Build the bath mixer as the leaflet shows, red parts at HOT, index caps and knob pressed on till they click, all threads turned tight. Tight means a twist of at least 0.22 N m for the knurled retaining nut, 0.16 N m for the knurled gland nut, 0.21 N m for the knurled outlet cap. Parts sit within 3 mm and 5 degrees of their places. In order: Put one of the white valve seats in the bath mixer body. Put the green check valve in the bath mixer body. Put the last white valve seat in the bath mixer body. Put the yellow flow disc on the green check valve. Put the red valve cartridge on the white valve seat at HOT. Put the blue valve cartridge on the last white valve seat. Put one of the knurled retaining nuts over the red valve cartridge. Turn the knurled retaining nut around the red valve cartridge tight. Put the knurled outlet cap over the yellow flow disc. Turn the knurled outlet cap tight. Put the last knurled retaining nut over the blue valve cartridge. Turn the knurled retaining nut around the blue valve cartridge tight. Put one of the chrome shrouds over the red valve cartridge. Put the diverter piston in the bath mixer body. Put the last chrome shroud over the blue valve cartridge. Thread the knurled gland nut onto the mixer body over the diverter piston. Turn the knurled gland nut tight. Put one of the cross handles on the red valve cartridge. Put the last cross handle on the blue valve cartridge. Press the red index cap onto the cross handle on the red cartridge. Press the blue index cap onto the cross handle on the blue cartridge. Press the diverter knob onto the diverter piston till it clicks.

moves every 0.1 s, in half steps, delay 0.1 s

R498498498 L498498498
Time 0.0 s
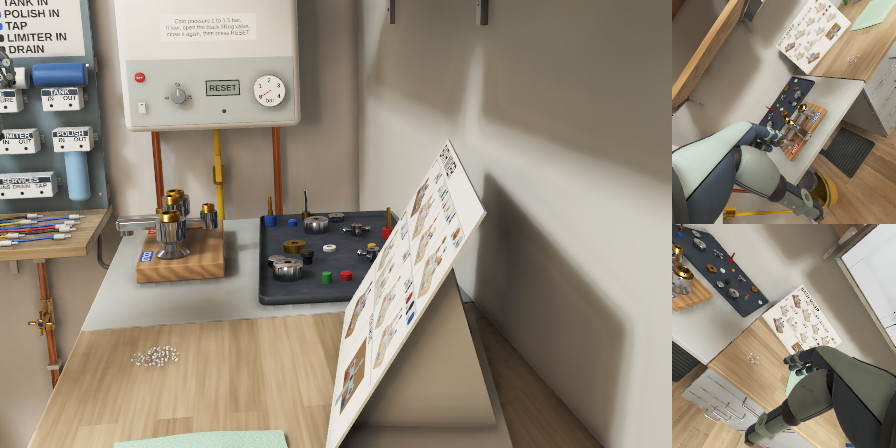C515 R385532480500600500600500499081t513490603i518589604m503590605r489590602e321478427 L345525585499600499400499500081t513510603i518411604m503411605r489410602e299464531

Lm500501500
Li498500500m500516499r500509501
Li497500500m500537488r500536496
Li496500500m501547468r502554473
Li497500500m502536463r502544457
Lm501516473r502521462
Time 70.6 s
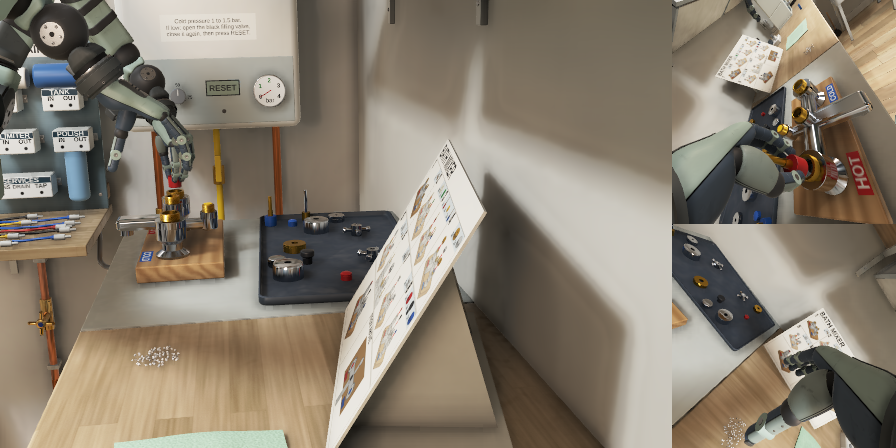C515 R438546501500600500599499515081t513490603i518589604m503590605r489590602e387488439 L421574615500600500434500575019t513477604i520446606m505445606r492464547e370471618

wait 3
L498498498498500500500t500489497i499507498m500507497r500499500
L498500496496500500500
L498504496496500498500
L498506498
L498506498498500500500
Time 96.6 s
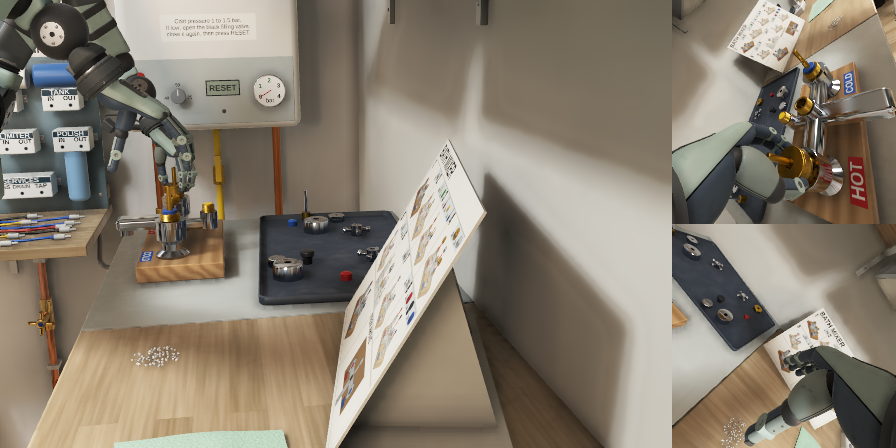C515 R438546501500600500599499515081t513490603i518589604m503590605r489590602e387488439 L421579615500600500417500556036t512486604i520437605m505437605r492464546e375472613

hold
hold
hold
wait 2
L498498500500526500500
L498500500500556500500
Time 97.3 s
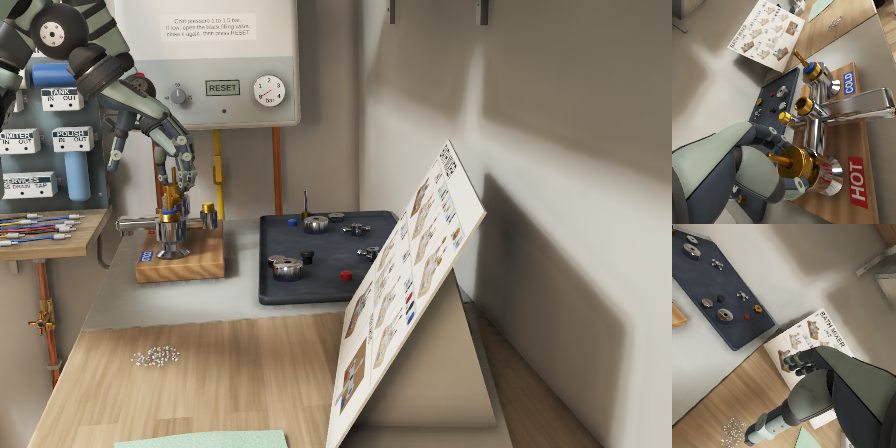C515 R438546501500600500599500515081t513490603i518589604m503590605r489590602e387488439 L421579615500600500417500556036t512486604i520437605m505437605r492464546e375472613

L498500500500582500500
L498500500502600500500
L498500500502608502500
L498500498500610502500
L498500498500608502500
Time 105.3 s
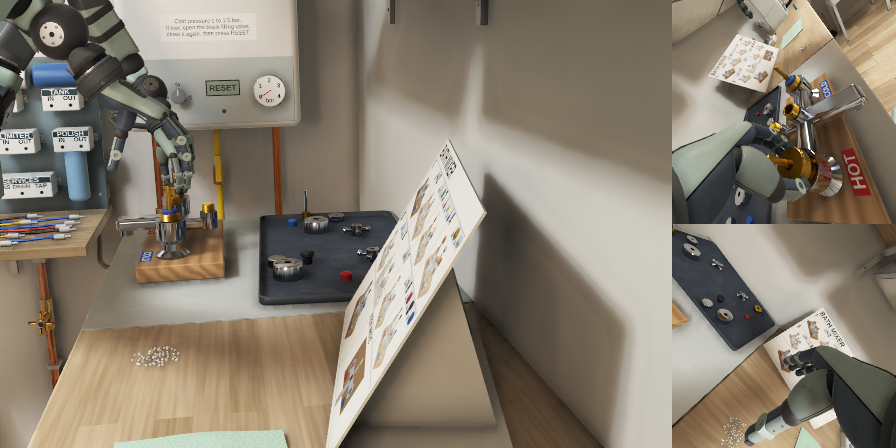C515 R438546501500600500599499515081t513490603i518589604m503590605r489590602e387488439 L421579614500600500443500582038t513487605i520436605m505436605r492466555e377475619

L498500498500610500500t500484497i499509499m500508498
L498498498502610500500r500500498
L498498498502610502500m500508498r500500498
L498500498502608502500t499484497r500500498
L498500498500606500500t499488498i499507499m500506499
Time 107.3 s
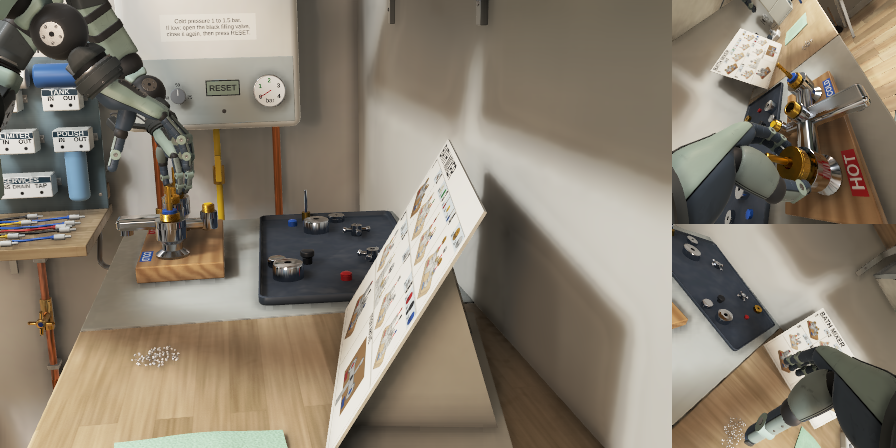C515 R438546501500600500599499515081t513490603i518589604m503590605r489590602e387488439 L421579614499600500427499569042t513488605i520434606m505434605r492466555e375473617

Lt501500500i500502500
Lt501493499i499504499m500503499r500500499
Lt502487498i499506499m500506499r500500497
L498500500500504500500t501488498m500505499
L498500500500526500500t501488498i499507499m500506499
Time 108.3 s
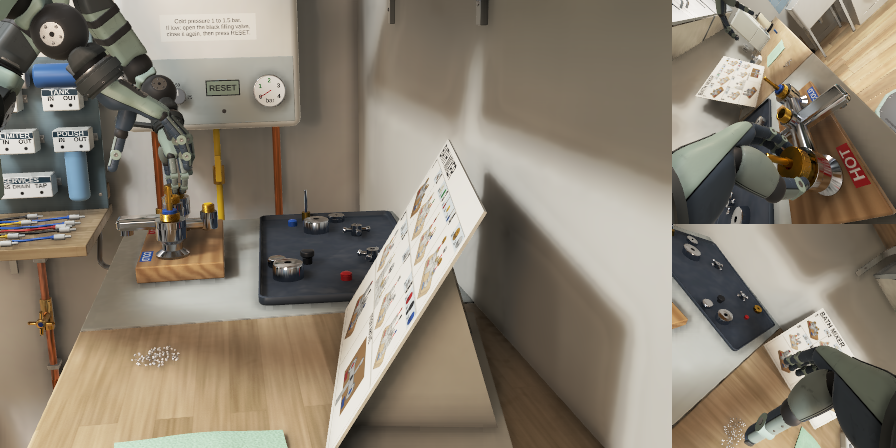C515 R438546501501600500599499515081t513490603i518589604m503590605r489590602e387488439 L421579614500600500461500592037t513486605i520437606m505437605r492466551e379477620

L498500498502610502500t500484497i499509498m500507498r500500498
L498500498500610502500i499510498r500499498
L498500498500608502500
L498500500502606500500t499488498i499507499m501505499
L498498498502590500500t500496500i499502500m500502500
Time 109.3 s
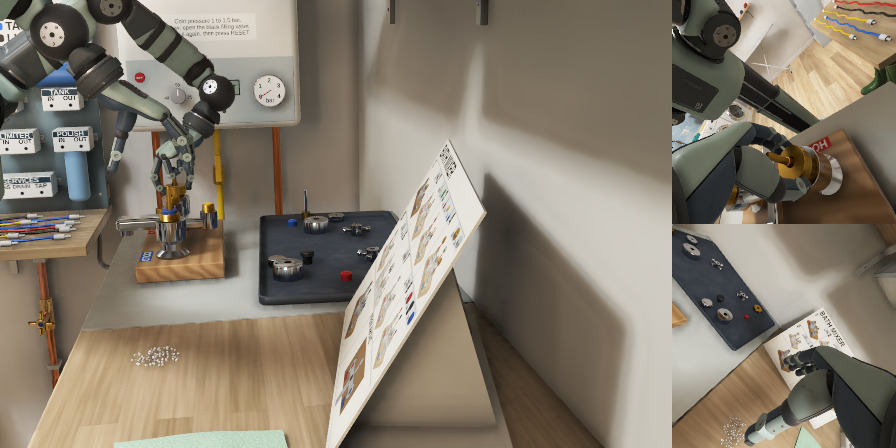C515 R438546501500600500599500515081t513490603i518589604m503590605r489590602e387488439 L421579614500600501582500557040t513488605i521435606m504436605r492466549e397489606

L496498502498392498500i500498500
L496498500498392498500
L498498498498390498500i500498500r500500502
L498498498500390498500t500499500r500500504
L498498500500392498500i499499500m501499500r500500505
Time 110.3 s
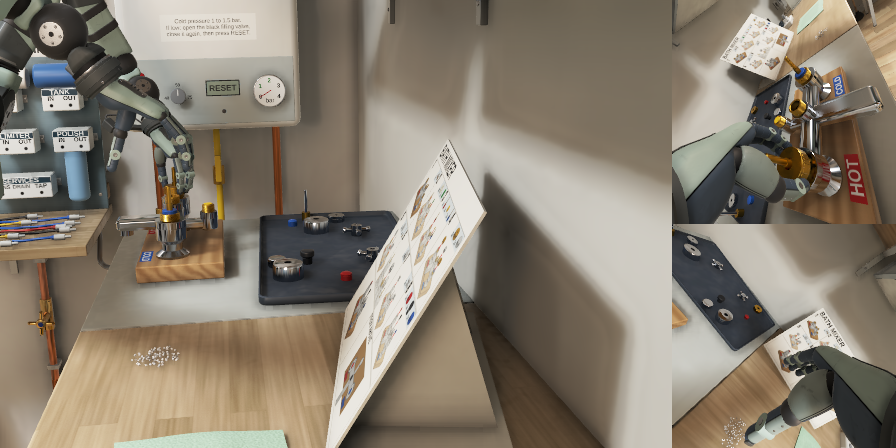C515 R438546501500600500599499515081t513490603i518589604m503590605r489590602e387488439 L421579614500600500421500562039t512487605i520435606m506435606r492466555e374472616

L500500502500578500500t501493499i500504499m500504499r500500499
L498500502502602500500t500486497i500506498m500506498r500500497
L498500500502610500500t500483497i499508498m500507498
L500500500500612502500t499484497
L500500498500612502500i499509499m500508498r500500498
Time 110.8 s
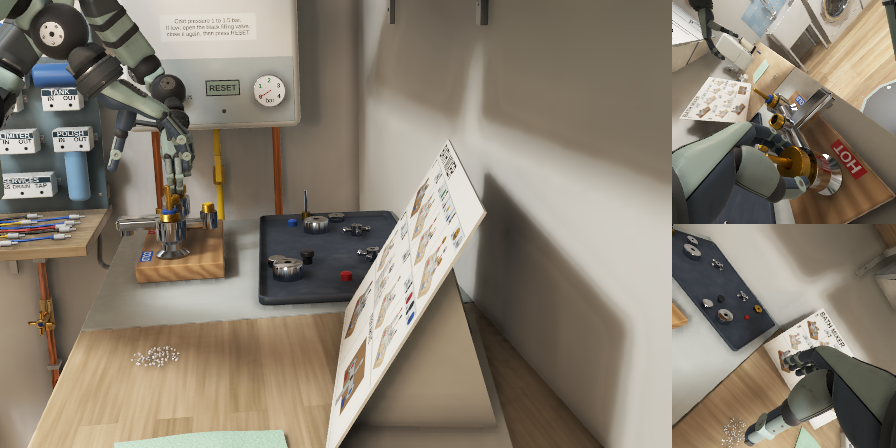C515 R438546501501600500599499515081t513490603i518589604m503590605r489590602e387488439 L421579614500600501480500598037t514485604i520437605m506436605r492466553e381479620

L498500498502612500500t498484497r500500498
L498500498502612500500r500500498
L500500498500608502500t499488498i499507499m500506499
L500500498500592502500t500496500i500502500m500502500r500500501
L500498498500566500500t501500500i500499500m500499500
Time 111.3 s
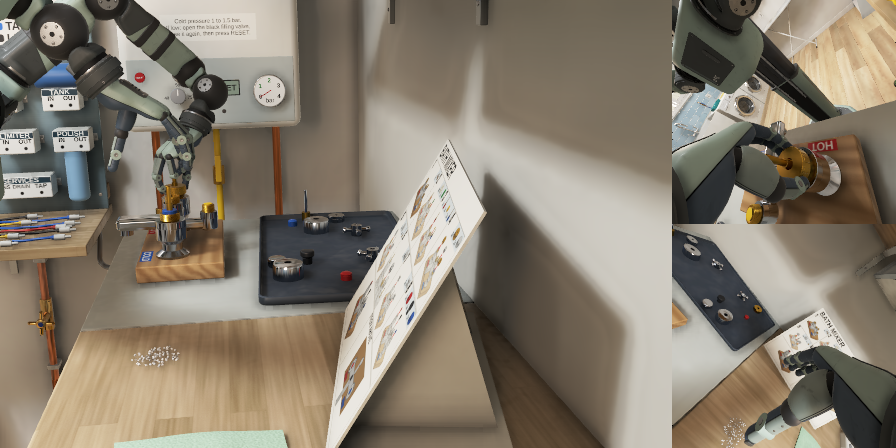C515 R438546501501600500599499515081t513490603i518589604m503590605r489590602e387488439 L421579615500600500574500568036t514486605i520437606m506436605r492466550e396488610

L498498498500512500500t500501500
L498500498500460500500i500499500m500499500
L496500502500422498500t499501500m500499500
L496500504500402498500t500502500i500497500m500497500
L496500502498394498500m500498500
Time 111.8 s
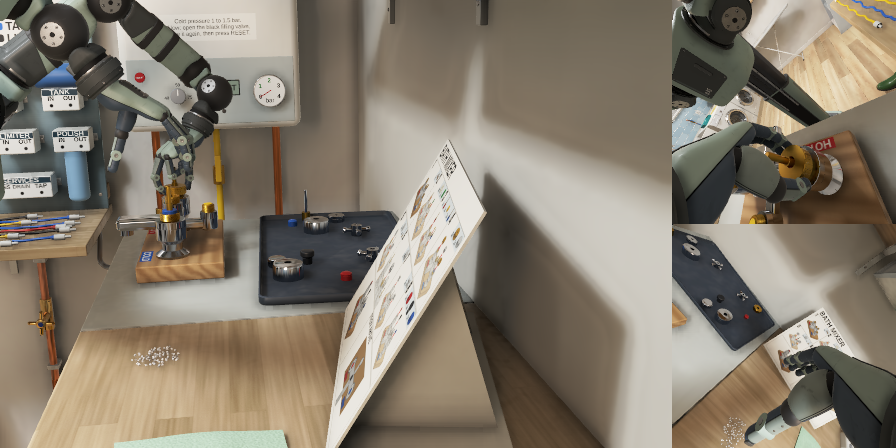C515 R439546501500600500599500515081t513490603i518589604m503590605r489590602e387488439 L421579614500600501570499571041t514488605i520434606m506435605r492466552e395488611

L496498498498390498500t500502500
L498498498500390498500t499501500r500500502
L498498498500392498500t499500500r500500503
L498498500498392498500t499500500
L498498502498394498500t499498500i500502500m499502500r500500502
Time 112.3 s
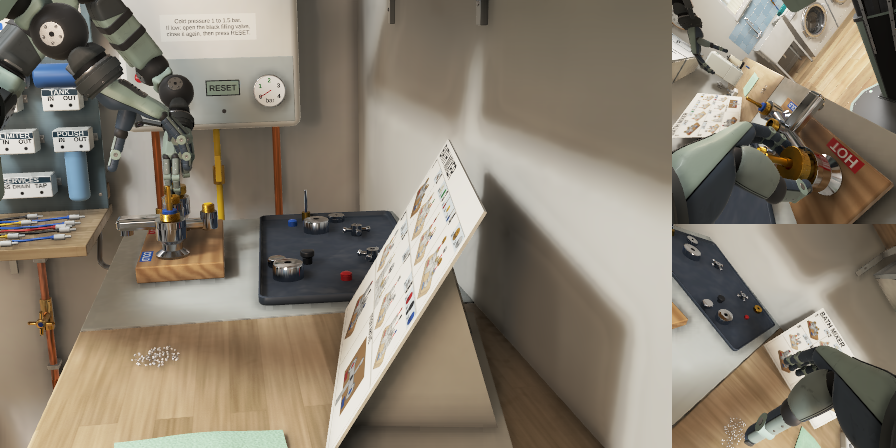C515 R438546501500600500599499515081t513490603i518589604m503590605r489590602e387488439 L421580614500600501475499597045t514490605i520432606m506433605r492466553e381478620

L500498502500410498500t499495500i500505500m499505500
L500498500500434498500i500506500
L500498500500464500500t500495500i500506500m500505500
Lt501497499i499502499m500502499
Lt501490499i499503499m500504499r500500499
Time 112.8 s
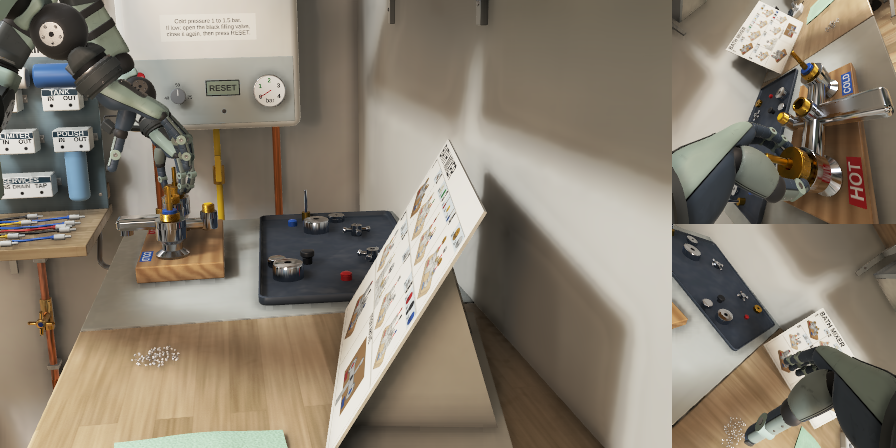C515 R438546501500600500599499515081t513490603i518589604m503590605r489590602e387488439 L421579614500600500418500557039t512487605i521436606m505436606r492466555e373472617

Lt502484497i499506499m500506498r500500497
L498498500500504498500t501483497i499507499m500507498
L498498500500526500500t501483497i499509499m500509498
L498500500500552500500r500500498
L498500500502580500500r500500498
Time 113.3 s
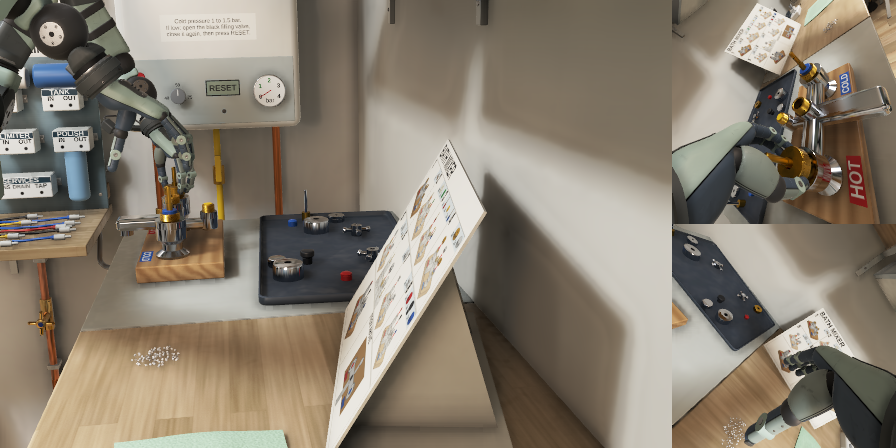C515 R438546501501600500599499515081t513490603i518589604m503590605r489590602e387488439 L421579614500600500422500563037t513486605i520436605m505436605r492466552e373472618

L498500498502600502500r500500498
L498500498500608502500
L498500500500610502500r500500498
L498500500502610502500
L498500498502610500500
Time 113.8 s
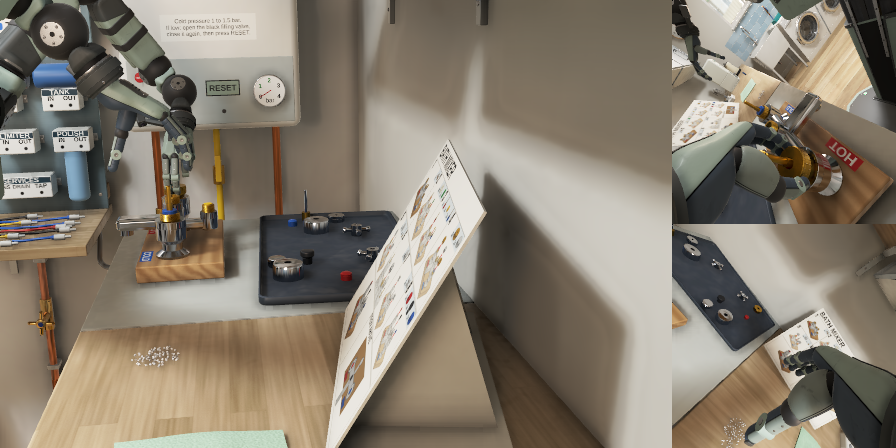C515 R438546501501600500599499515081t513490603i518589604m503590605r489590602e387488439 L421579614500600500502500600036t514486605i520437606m505437605r492466550e384481621

L498500498500608500500t499483497r500499498
L498500500502606502500t499487498i499506499m500506499r500499499
L498500500502590502500t500496500i500502500m500502500r500500501
L498498498502562502500t500501500i500499500m500500499r500501501
L498500498500510500500m500499500
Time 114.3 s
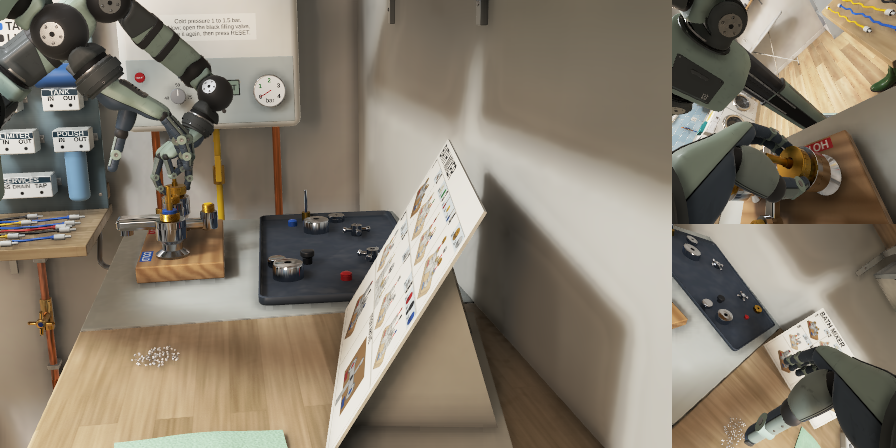C515 R438546501500600500599499515081t513490603i518589604m503590605r489590602e387488439 L421579614500600500584500554037t514486605i520436606m505436606r492465548e398489606

L496500500500460498500t499501500
L496500504500422498500i500499500m500499500
L496500504500398498500t500502500i500497500m500497500
L496498502498390498500t500503500i500496500m500497500
L496498500498390498500t500502500i500498500
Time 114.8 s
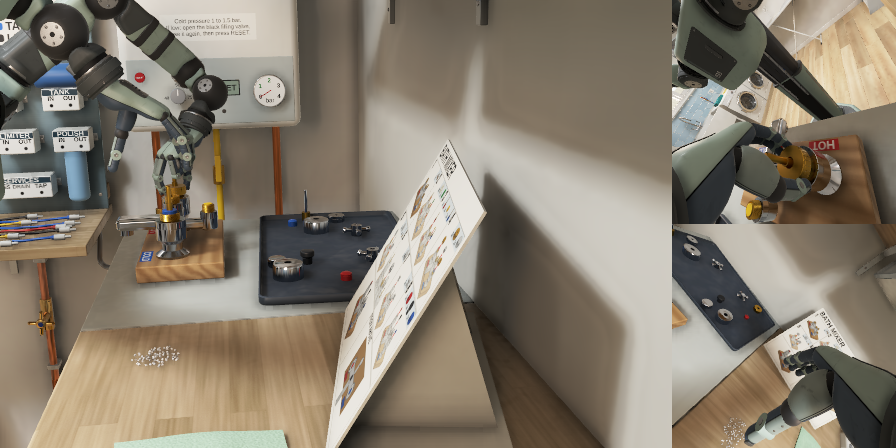C515 R438546501500600500599500515081t513490603i518589604m503590605r489590602e387488439 L421580614500600501555499584042t514488605i521434606m505434605r492466549e392486615

L498498498500392498500r500500503
L498498498500392500500t499500500r500500504
L498498500498392498500t499499500r500500505
L498498500500394498500t499498500i499502500m500502500r500500504
L498498502500412498500t500495500i499505500m500505500
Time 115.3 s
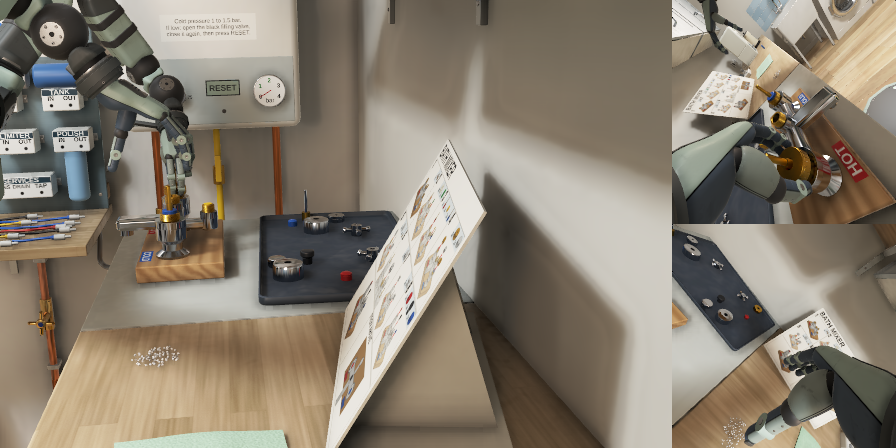C515 R438546501500600500599500515081t513490603i518589604m503590605r489590602e387488439 L421580614500600500456500590046t513490605i521432606m505432606r492467553e377476621

L500498500500438498500m500505500e488482474
L500500500500488500500t500496500i500505500m500506500
L500500500500540500500t500499499i500501499m500501499
L498500502500580500500t500492499i500503499m500503499
L498500502502602500500t500485497i500505499m500505498r500500498
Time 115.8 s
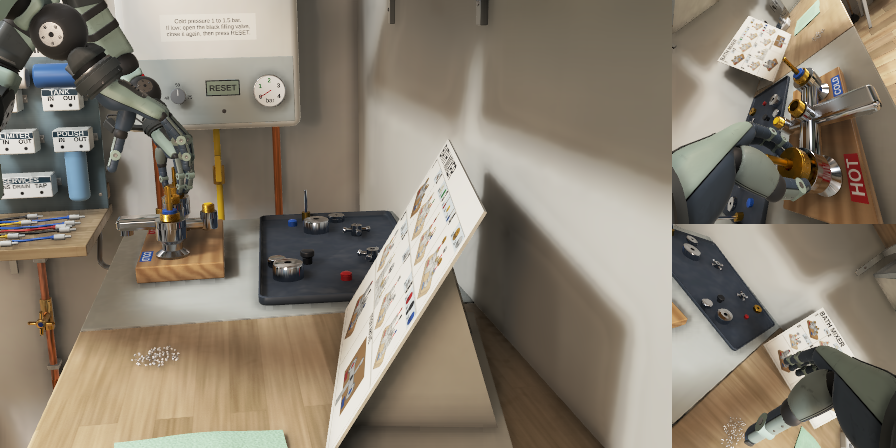C515 R438546501500600500599499515081t513490603i518589604m503590605r489590602e387488439 L421579614500600500430500571039t513488605i520436606m505436606r492467555e374473619

L498500500502610500500t500483497i499508499m500507498
L498500498500612502500t499485497m500508498r500500497
L498498498500612502500t499484497i499509499m500509498
L498500498502610500500r500500498
L498500498502610500500r500500498
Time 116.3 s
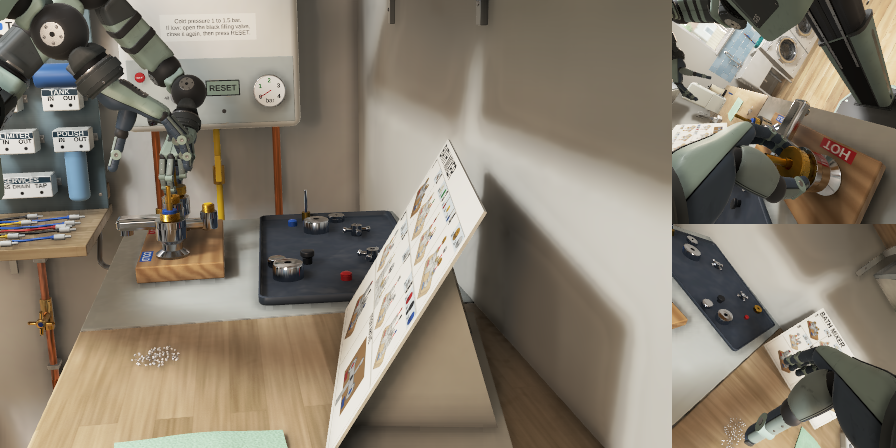C515 R438546501500600500599499515081t513490603i518589604m503590605r489590602e387488439 L421580615500600500522500597037t514485604i520436605m505436605r492466552e387483620

L500498498500606502500t499488498i499507499m500506499
L500500498500590502500t500496500i500502500m500502500r500500501
L498500498500564500500t500500499i500499500m500499500
L498498498502512500500t500501500
L498500498500460500500i500499500m500499500
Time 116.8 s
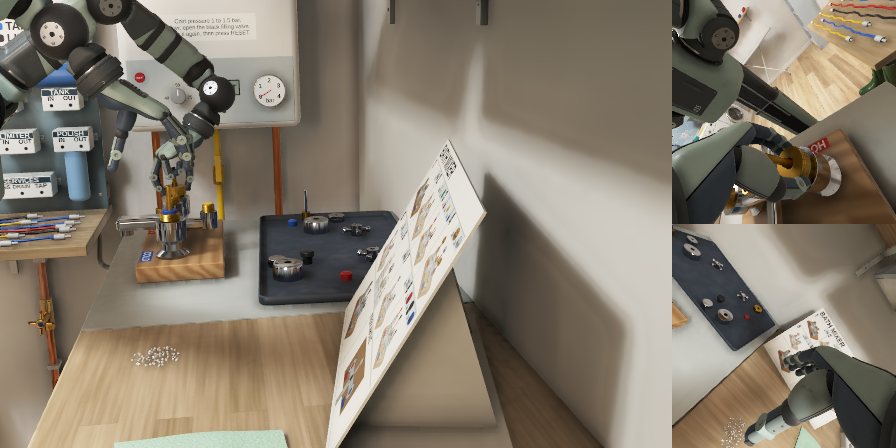C515 R438546501500600500599499515081t513490603i518589604m503590605r489590602e387488439 L421580615500600500589500546038t515487605i520436606m505436606r492467552e399489603

L496500502500422498500t499500500i500499500m500499500
L496500504500400498500t499502500i500497500m500497500
L496498502498390498500
L496498500498390498500
L498498498500392498500t499500500r500500502
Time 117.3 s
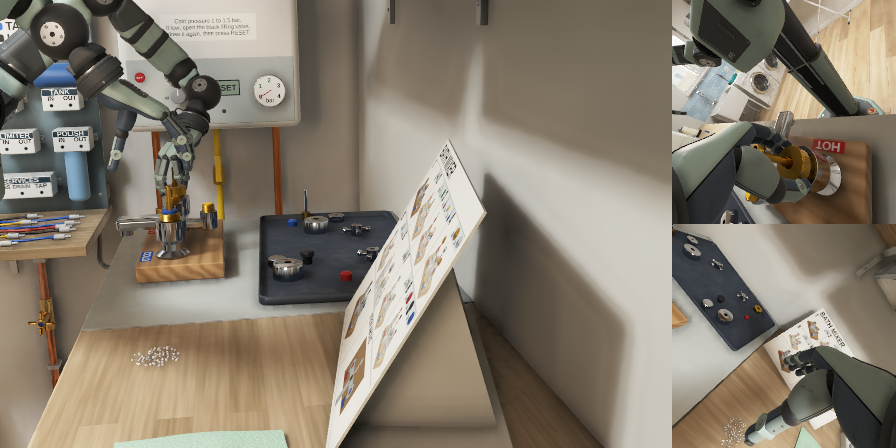C515 R438546501500600500599499515081t513490603i518589604m503590605r489590602e387488439 L421580615500600500536500593044t514489604i520433606m505433605r492466552e389484618

L498498498500392498500r500500503
L500498500500390498500
L498498502500394498500t499498500i500502500m500502500r500500502
L498498502500412498500t500495500i500505500m500505500
L498498500500434498500t500495500i500505500m500505500
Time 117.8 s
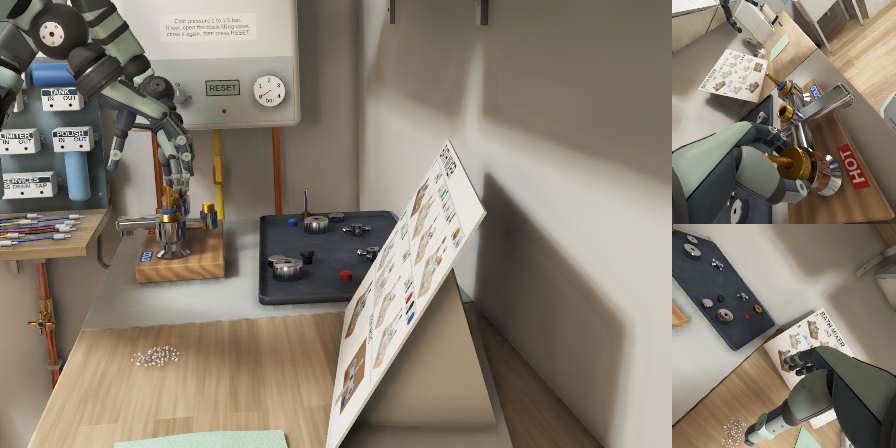C515 R438546501500600500599500515081t513490603i518589604m503590605r489590602e387488439 L421580614500600500439499579044t513489604i520432606m505433605r492467555e375475621

L500498500500462498500t500495500i500506500m500505500
Lt500497499i499502499m500502499
Lt501491499i499504499m500505498r500499498
Lt502484498i499506499m499507498r500500497
L498498500500504500500t502482497i499508499m499508498
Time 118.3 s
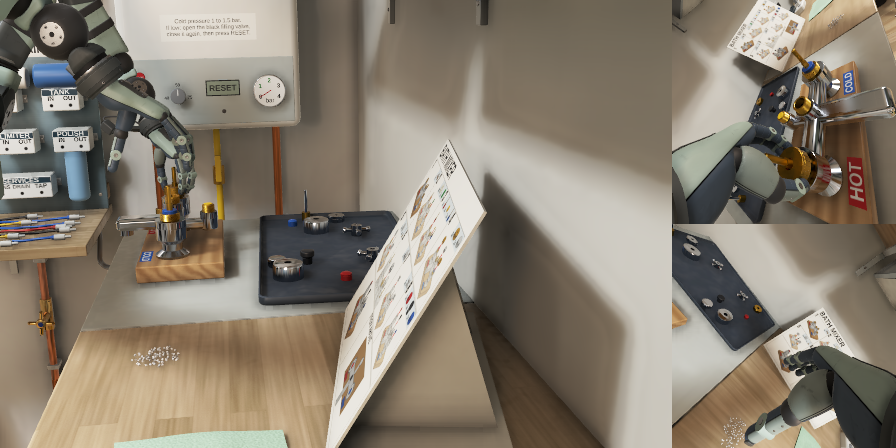C515 R438546501500600500599500515081t513490603i518589604m503590605r489590602e387488439 L421580614500600500417500556038t512487604i520436605m506436605r492466555e372472618

L498498500500526500500t501482496m499508498r500500498
L500500500500554500500t501480495i499511498m500511497r500500498
L500500500500582502500t500483497i499509499m500509498r500500498
L498500500500600502500t500481496i499510498m500510497r500500498
L498500498500608500500
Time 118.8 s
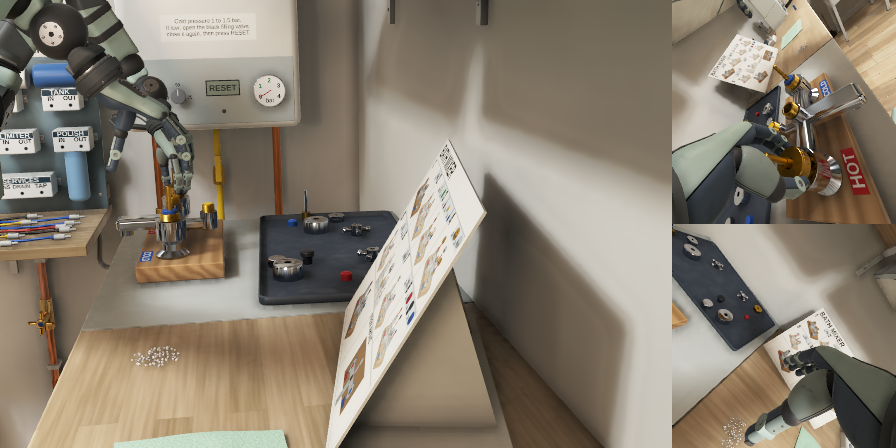C515 R438546501501600500599499515081t513490603i518589604m503590605r489590602e387488439 L421580614500600500444500583036t514485604i520437605m505436605r492466551e375475621

L498500498502610500500r500500498
L498500498502612500500
L498500498500612502500
L498500498500610502500t499480496r500499498
L498500498502608502500t499485497i499507499m500507498r500499499
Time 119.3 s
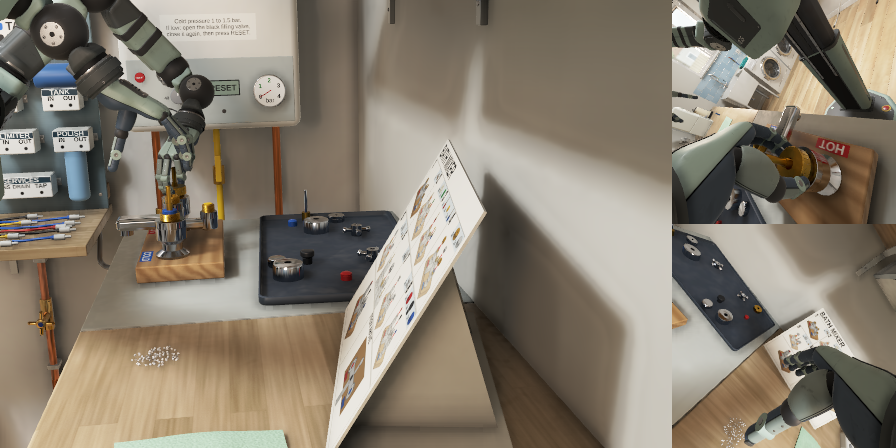C515 R438546501501600500599499515081t513490603i518589604m503590605r489590602e387488439 L421580614500600500541500591036t514486605i520437605m505437605r492466549e389485618

L498500498502592502500t500495500i500503500m500503500r500500501
L498498498500564500500t500501500i500499500m500499500r500501501
L498500498500512500500
L498500500500460500500t499500500i500499500m500499500
L496500502500422498500t499500500m500499500
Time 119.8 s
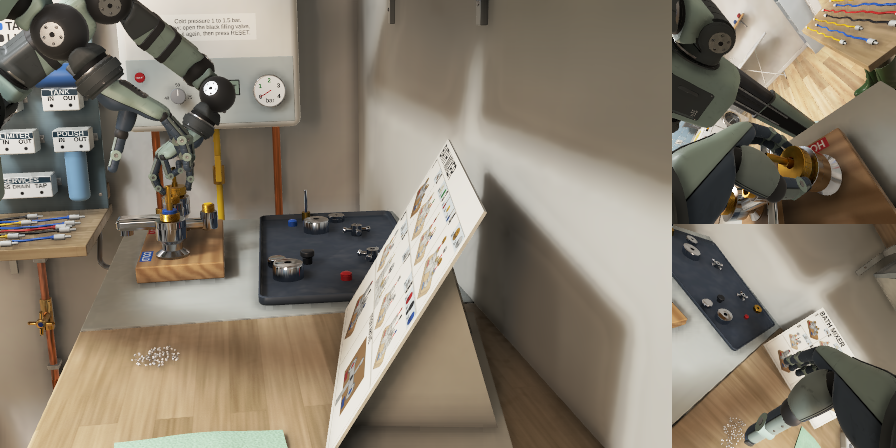C515 R438546501500600500599500515081t513490603i518589604m503590605r489590602e387488439 L421580614500600501587500548040t515488605i520435605m505435605r492466549e398489604

L496500504500400498500t500502500i500497500m500497500
L496498502498392498500t500503500
L496498500498392498500
L498498498500390498500t499501500r500500503
L500498498500392498500r500500504
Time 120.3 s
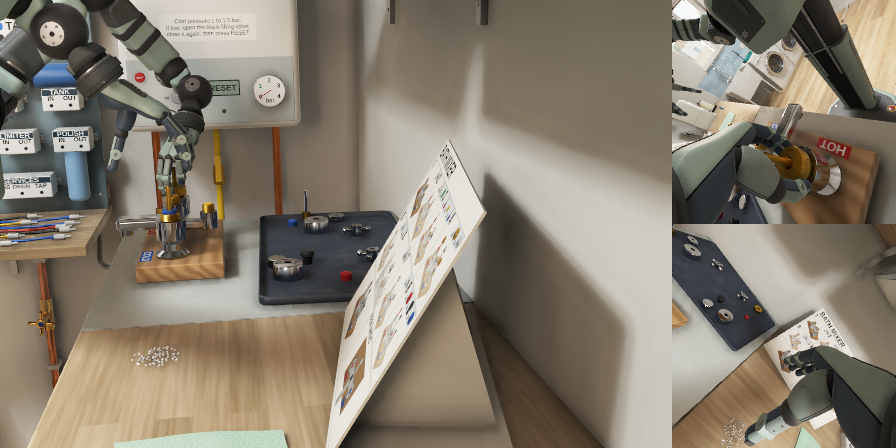C515 R438546501500600500599499515081t513490603i518589604m503590605r489590602e387488439 L421580615500600500516500599045t514490605i520432605m505433605r492466549e386482621

L498498500498392498500t499499500r500500505
L498498500498394498500t499498500i500502500m500502500r500500504
L498498500500410498500t500495500i500505500m500505500e474472476
L498498502500438498500i500505500
L500498500500490500500t500495500i500505500m500502500
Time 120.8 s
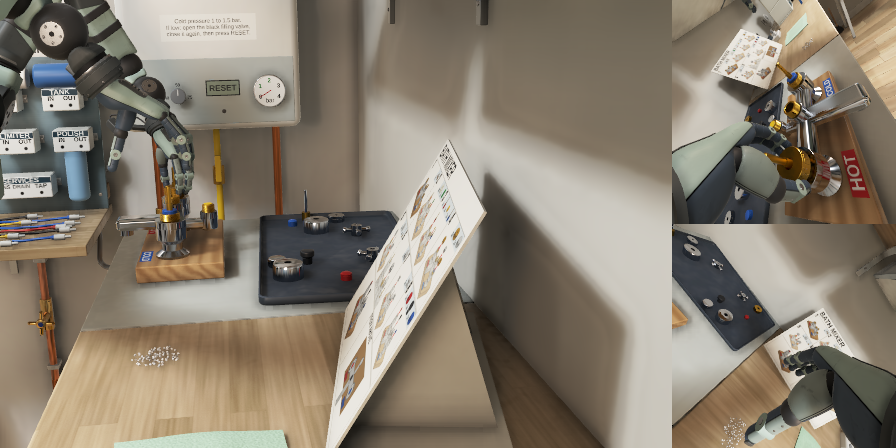C515 R438546501501600500599499515081t513490603i518589604m503590605r489590602e387488439 L421580614500600500427500569042t513489605i520434605m505434605r492467555e373473620

L500500500502540500500t500497500i500501500
L500500502502580500500t500490498i499504499m500505498r500499499
L498500502500602502500t500483497i499507499m500507498r500500497
L498500500500608502500t500482496i499509498m500508498
L498500498500610500500t499482496m500509498r500500498
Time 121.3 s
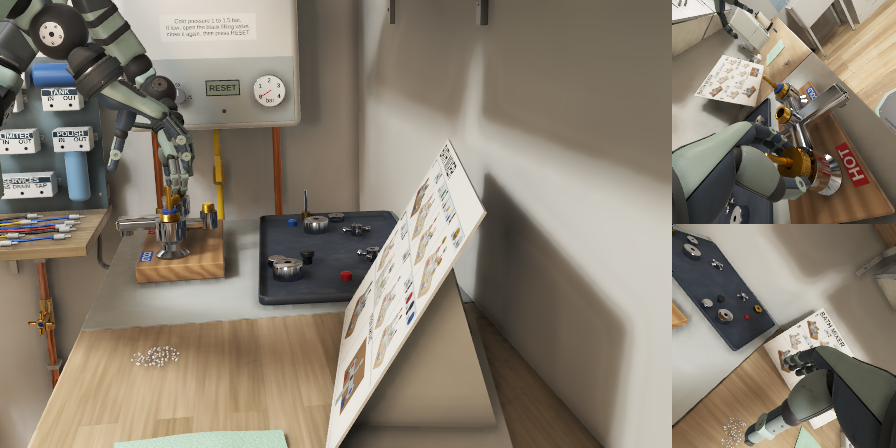C515 R438546501501600500599499515081t513490603i518589604m503590605r489590602e387488439 L421580614500600501461499592037t514486605i520436605m505436605r492466554e378477622

L498500498500612500500r500500498
L498500498502612502500r500500498
L500500498502612502500r500500498
L500500498500608502500t499487497i499507499m500506498
L498500498500592500500t500496500i500502500m500502500r500500501
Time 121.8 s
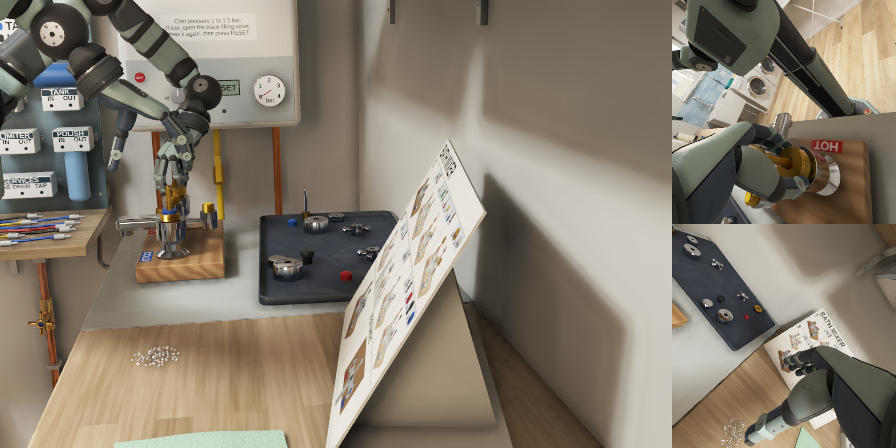C515 R438546501501600500599499515081t513490603i518589604m503590605r489590602e387488439 L421580615500600501559499581036t514485605i520436605m505436605r492466550e393486615

L498498498500564500500t500501500i501500500m500499500
L498498498500512500500i500499500
L498500502500466500500t499500500m500498500
L496500504500454500500t499500500i499499500
L496500504500458500500t500502500i500498500m500497500
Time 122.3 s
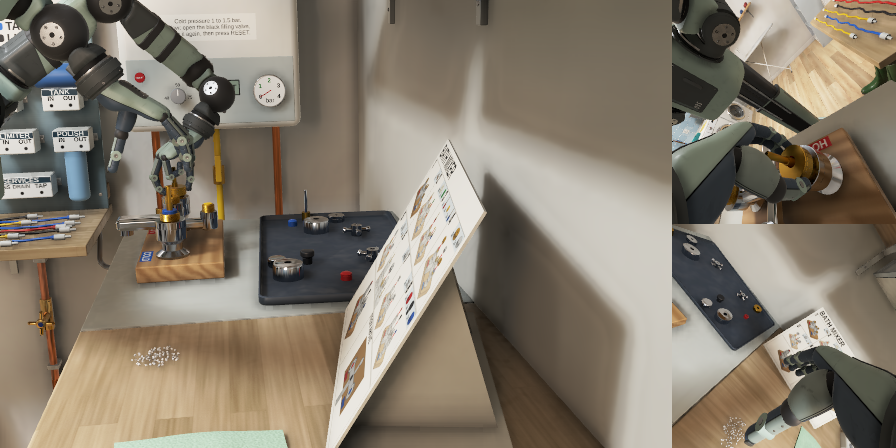C515 R438546500500600501599500515081t513490603i518589604m503590605r489590602e387488439 L421580614500600500582500557040t514487605i520434605m505435605r492466551e397488607

L496500500500462500500i500498500m500498500
L498498498500464498500i500499500
L498498498500464498500t500501500r500500501
L498500500500458500500t499500500r500500503
L498500500500432500500t499500500
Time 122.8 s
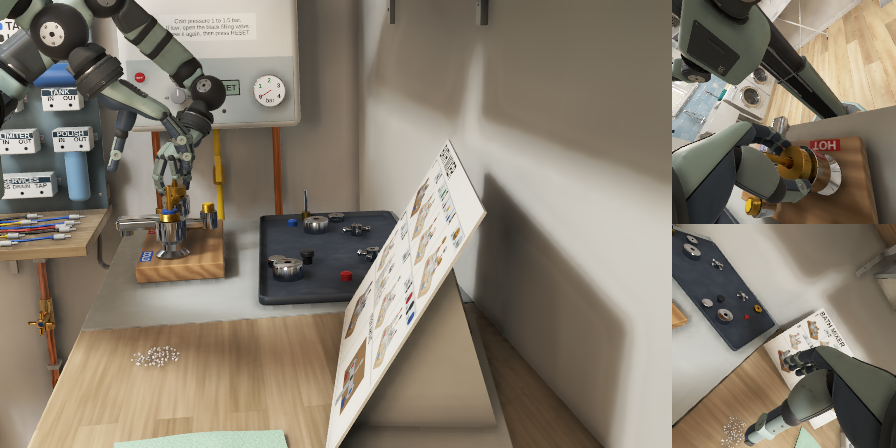C515 R438546501500600500599499515081t513490603i518589604m503590605r489590602e387488439 L421580614500600501557499582044t514489605i520433605m505433605r492466551e392486615

L496498502500406498500r500500503
L496498502498394498500
L496498500498392498500
L498498500500392498500
L500498500500394498500t500498500i500502500m500501500
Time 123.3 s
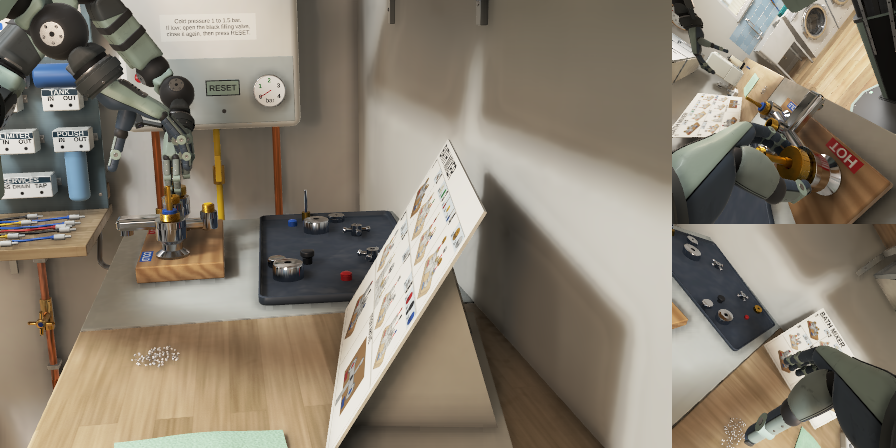C515 R438546501500600500599499515081t513490603i518589604m503590605r489590602e387488439 L421580614500600500475500597044t513489605i520433605m505433605r492466555e380478623

L500498498500412498500t500495500i500505500m500505500
L498498500500434498500t500495500
L498498500500464498500t500495500i500505500m500505500
Lt501497500i500502500m500501500
L500500502500498500500t502489498i499505499m500504499r500500498
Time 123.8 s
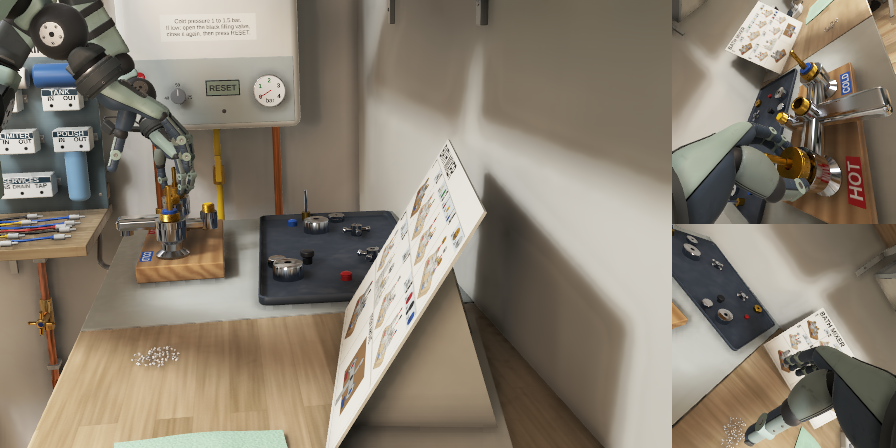C515 R438546501500600500599499515081t513490603i518589604m503590605r489590602e387488439 L421580614500600500418500557038t512487605i520436605m505436605r492466555e371472619

Lt503482496i499508498m500507497
Lt503481496m500508498r500500497
L498498500t502480496i498510498m500509498
L498498500500504500500t502481496r500500498
L500498500502526500500r500500498
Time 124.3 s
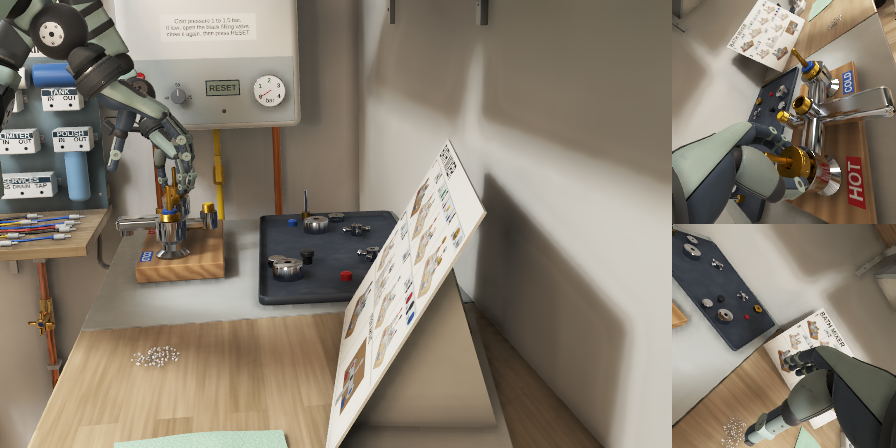C515 R438546501500600500599499515081t513490603i518589604m503590605r489590602e387488439 L421580614500600500417500557036t512485604i520437605m505436605r492466552e372472619

L500498500502554500500r500500498
L498498500500580500500
L498498498500600502500r500500498
L496498498500608502500
L496498498500604502500t495481496r500499498
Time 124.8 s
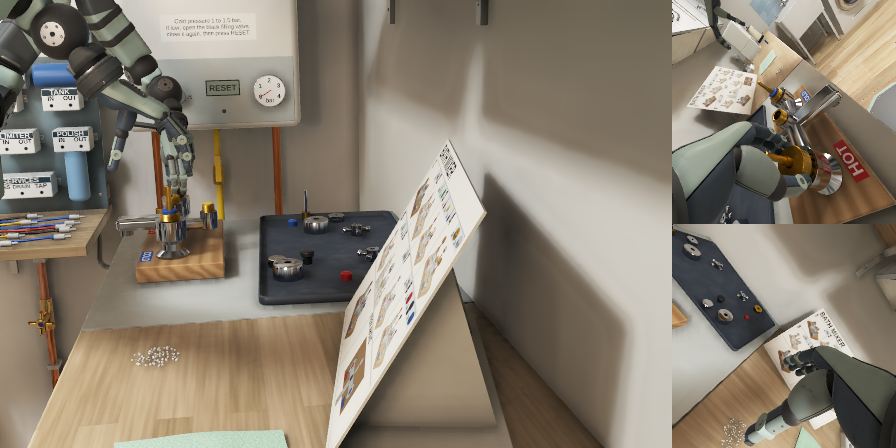C515 R438546501500600500599499515081t513490603i518589604m503590605r489590602e387488439 L421580615500600501471500596035t518485605i519436605m504438605r492466549e377477623

L496498498500482500500
Lt490482495i500512498
hold
Lt498481495i499510498r499499499
hold
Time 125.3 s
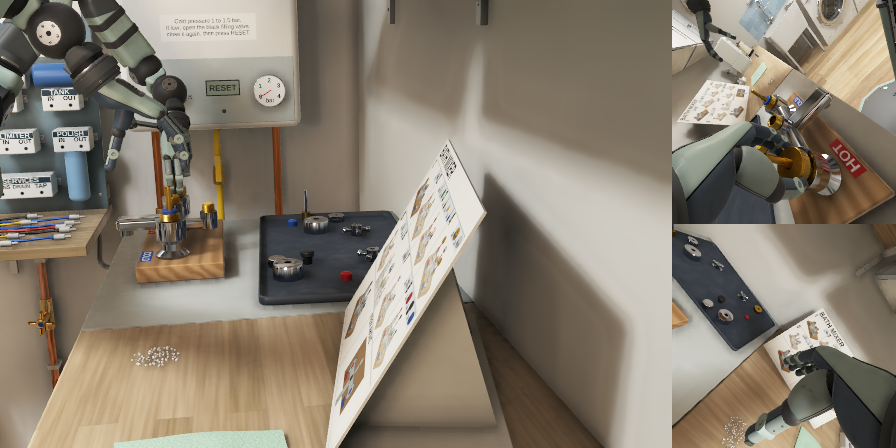C515 R438546501501600500599499515081t513490603i518589604m503590605r489590602e387488439 L421580614501600500473500596036t512485604i520437605m504437605r492465548e379478623

Lt500479495i499511498m501510497
Lt500477494i499512498
L500498498500504500500r500499500
L500498498500506500500t500476494m500510497
L498498500500506500500
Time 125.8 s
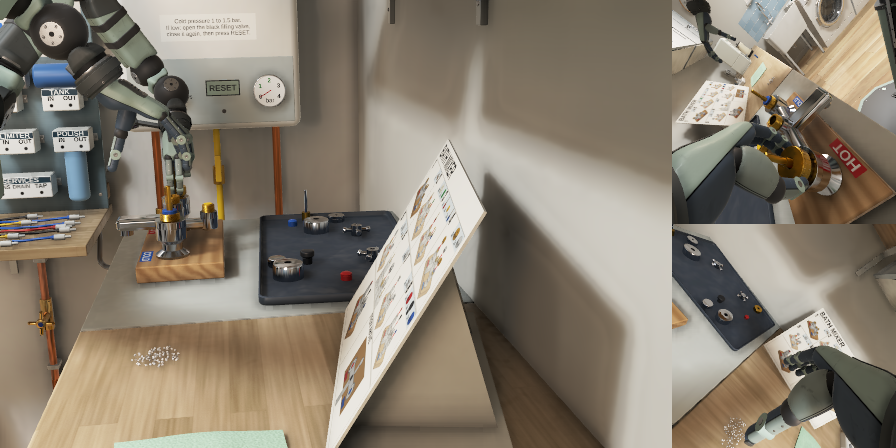C515 R438546501501600500599499515081t513490603i518589604m503590605r489590602e387488439 L421580614500600500475500597036t513485604i521437605m505437605r491464547e379478623

L498498498502508500500
L498498498502510500500
L498498498500516500500
L498498498500520500500
L498498498500524500500
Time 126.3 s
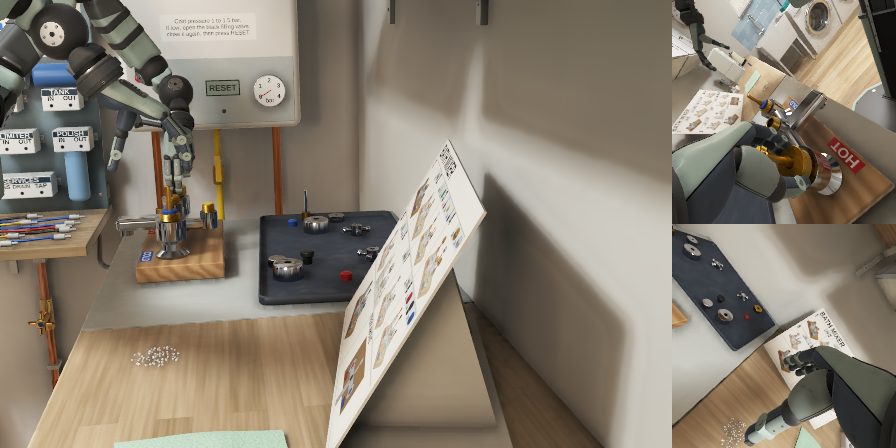C515 R438546501500600500599499515081t513490603i518589604m503590605r489590602e387488439 L421580614500600501484499599035t515485605i520437605m505438605r491463547e380479623

L496498498500524500500t495476493
L496498498500492500500
Lt492476493
hold
hold
